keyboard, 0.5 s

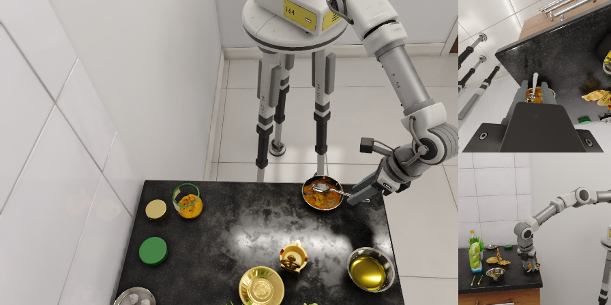R 231 755 421, -38 92 13, -50 -8 -86, 28. Camera 1677, -7 80 59, 100 8 0

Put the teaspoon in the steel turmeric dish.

> r71 w33 z22
